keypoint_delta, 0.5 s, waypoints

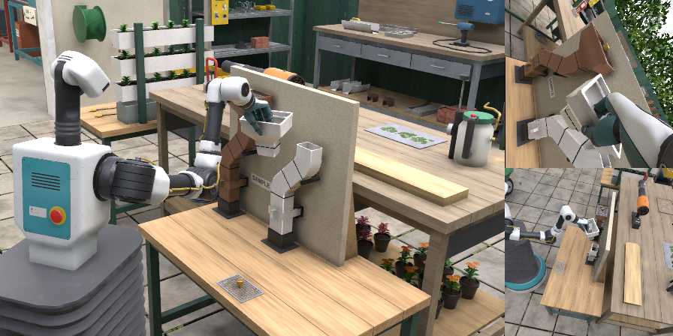R 41 586 1830, 39 92 6, 18 -14 97, 0, tips 16 42 123, 20 54 125, 6 51 124, -12 48 121, -28 49 109. Base. Camera 1059, 1 37 93, 100 -2 0

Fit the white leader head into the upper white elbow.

R580408476481505473498504476t501536479i500477488m499490494r501495498l500500500 B500500500
